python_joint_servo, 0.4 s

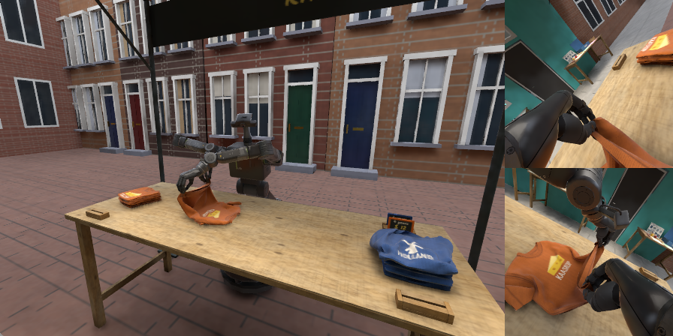R joints 128 46 -104 138 62 -71 103, 431 -90 151, 13 23 -96, 99 0 13, 0, tips 16 46 121, 21 59 126, 4 56 123, -12 53 121, -28 56 109. L joints 119 10 -111 74 81 -32 41, 657 -89 151, 23 -17 -96, -76 58 -29, 0, tips 17 -44 122, 22 -59 125, 4 -57 125, -12 -53 121, -27 -55 109. Torso joints 183. Base. Camera 1568 746 545, -88 -41 -22, -42 91 0
right.servo_j([2.236, 0.810, -1.812, 2.408, 1.080, -1.244, 1.799])
right.gripper.move(0.000)
right.move_thumb(0.016, 0.046, 0.121)
right.move_index(0.021, 0.059, 0.126)
right.move_middle(0.004, 0.056, 0.123)
right.move_ring(-0.012, 0.053, 0.121)
right.move_little(-0.028, 0.056, 0.109)
left.servo_j([2.079, 0.176, -1.943, 1.293, 1.412, -0.553, 0.720])
left.gripper.move(0.000)
left.move_thumb(0.017, -0.044, 0.122)
left.move_index(0.022, -0.059, 0.125)
left.move_middle(0.004, -0.057, 0.125)
left.move_ring(-0.012, -0.053, 0.121)
left.move_little(-0.027, -0.055, 0.109)
torso.move(0.183)
base.move(0.000, 0.000, 0.000)

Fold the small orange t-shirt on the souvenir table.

right.servo_j([2.149, 0.982, -1.890, 2.443, 0.991, -1.177, 1.763])
right.move_thumb(0.018, 0.059, 0.115)
right.move_index(0.020, 0.045, 0.120)
right.move_ring(-0.012, 0.054, 0.122)
left.servo_j([1.992, 0.046, -1.956, 1.170, 1.401, -0.524, 0.708])
left.move_thumb(0.017, -0.059, 0.115)
left.move_index(0.020, -0.045, 0.120)
left.move_middle(0.004, -0.053, 0.123)
left.move_ring(-0.012, -0.054, 0.121)
left.move_little(-0.027, -0.056, 0.109)
